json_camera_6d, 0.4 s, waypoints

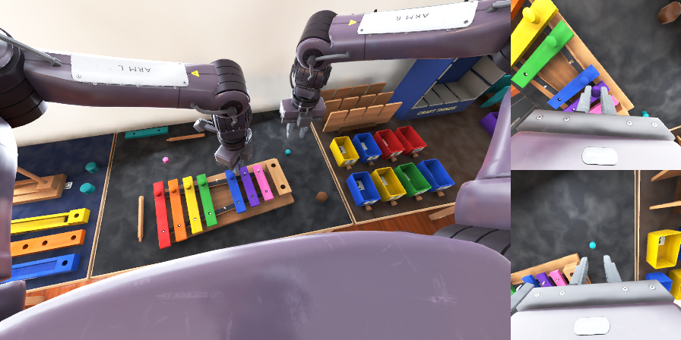R 125 -114 626, 0 49 87, 100 -8 5, 30. L -54 -12 601, 0 50 87, 44 -78 45, 17. Base. Camera 1364, 0 -49 -87
{"right": {"position": [0.125, -0.114, 0.626], "rotation": [-0.091, -0.866, 0.492, 0.996, -0.079, 0.046], "gripper": 0.030}, "left": {"position": [-0.054, -0.012, 0.601], "rotation": [-0.897, -0.385, 0.215, 0.441, -0.779, 0.446], "gripper": 0.017}, "base": [0.000, 0.000, 0.000]}

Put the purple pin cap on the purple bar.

{"right": {"position": [0.125, -0.114, 0.626], "rotation": [-0.091, -0.866, 0.492, 0.996, -0.078, 0.046], "gripper": 0.030}, "left": {"position": [-0.031, -0.003, 0.605], "rotation": [-0.898, -0.382, 0.218, 0.440, -0.780, 0.445], "gripper": 0.000}, "base": [0.000, 0.000, 0.000]}
